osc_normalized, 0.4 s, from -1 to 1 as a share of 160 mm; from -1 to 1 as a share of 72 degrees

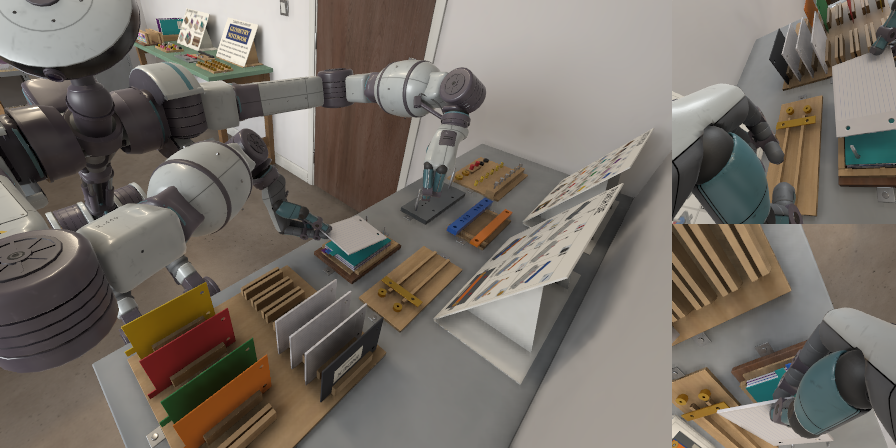R 567 261 96, 87 43 -23, -25 0 -97, 0, tips 22 49 153, 26 67 155, 9 55 79. L 713 488 161, 0 0 -100, -38 93 0, 12, tips 24 -35 133, 26 -81 135, 8 -54 93. Base. Camera 948 -196 584, -47 63 -62, 77 64 6

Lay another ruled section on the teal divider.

[-0.028, 0.066, 0.092, 0.011, -0.005, 0.000, 0.99, 0.000, 0.000, 0.000, 0.000, 0.000, 0.000, 0.000, 0.000, 0.000, 0.000, 0.000, 0.000, 0.000, 0.000, 0.000, 0.80, 0.000, 0.000, 0.000, 0.000, 0.000, 0.000, 0.000, 0.000, 0.000, 0.000, 0.000, 0.000]
